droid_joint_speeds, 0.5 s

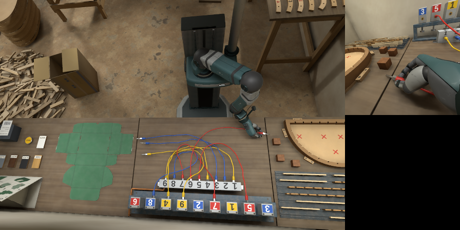R joints -41 62 130 -70 63, 395 343 10, 5 76 -65, 100 -7 -1, 0, tips 18 36 122, 17 60 123, 7 44 66. Torso joints 701. Base. Camera 811 -19 1388, -37 -14 -92, -2 99 -14

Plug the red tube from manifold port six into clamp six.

[0.06, -0.38, 0.25, 0.14, 0.05, 0.99, 0.000, -0.004, 0.002, 0.000, 0.003, 0.003, 0.000, 0.002, -0.003, 0.001, 0.000, 0.000, 0.002]
